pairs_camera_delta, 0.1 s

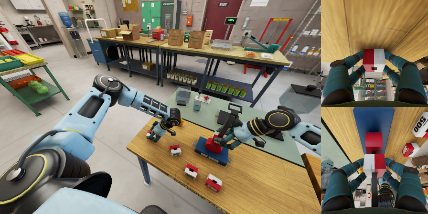R 284 145 506, -46 46 75, -50 56 -66, 36, tips 18 -26 130, 19 26 131, -19 26 131, -19 -26 130. L -50 170 656, -51 55 66, -24 64 -73, 36, tips 18 25 130, 19 -27 131, -19 -26 131, -19 26 130. Base. Camera 1345, 0 -75 -66

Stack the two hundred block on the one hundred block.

R: position x=+0 y=+17 z=+14 rotation rx=+0.0 ry=+0.2 rz=+0.0 grip=-15 thumb thumb_x=+0 thumb_y=+16 thumb_z=-5 index index_x=+0 index_y=-25 index_z=-9 middle middle_x=+0 middle_y=-25 middle_z=-9 ring ring_x=+0 ring_y=+24 ring_z=-9 | L: position x=+0 y=+0 z=+0 rotation rx=-0.1 ry=+0.0 rz=+0.0 grip=-15 thumb thumb_x=+0 thumb_y=-17 thumb_z=-5 index index_x=+0 index_y=+26 index_z=-9 middle middle_x=+0 middle_y=+26 middle_z=-10 ring ring_x=+0 ring_y=-26 ring_z=-9 | base forward=+0 left=+0 turn_left=+0.0
